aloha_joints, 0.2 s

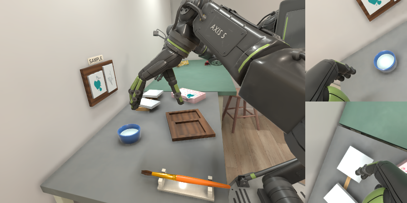R joints 50 45 -25 96 -120 100 -40, 568 -280 158, 50 67 -55, -4 -61 -79, 96, tips 15 -12 123, 24 105 124, 6 106 125, -10 40 66, -21 39 60. L joints 70 41 -55 116 50 -98 58, 498 161 173, 0 0 -100, -100 0 0, 96, tips 15 12 123, 21 -106 124, 4 -106 125, -13 -107 122, -28 -104 102. Torso joints 282. Base. Camera 433 568 341, 18 -91 -38, -98 -15 -11
[1.215, 0.724, -0.962, 2.024, 0.877, -1.715, 1.020, 1.00, 0.015, 0.012, 0.123, 0.021, -0.106, 0.124, 0.004, -0.106, 0.125, -0.013, -0.107, 0.122, -0.028, -0.104, 0.102, 0.881, 0.777, -0.432, 1.681, -2.090, 1.738, -0.706, 1.00, 0.015, -0.012, 0.123, 0.024, 0.105, 0.124, 0.006, 0.106, 0.125, -0.010, 0.040, 0.066, -0.021, 0.039, 0.060, 0.282, 0.000, 0.000, 0.000]

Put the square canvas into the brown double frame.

[1.215, 0.723, -0.962, 2.024, 0.878, -1.715, 1.020, 1.00, 0.015, 0.012, 0.123, 0.021, -0.106, 0.124, 0.004, -0.106, 0.125, -0.013, -0.107, 0.122, -0.028, -0.104, 0.102, 0.887, 0.726, -0.394, 1.590, -2.097, 1.756, -0.441, 1.00, 0.015, -0.012, 0.123, 0.024, 0.105, 0.124, 0.006, 0.106, 0.125, -0.010, 0.040, 0.066, -0.021, 0.038, 0.059, 0.282, 0.000, 0.000, 0.000]
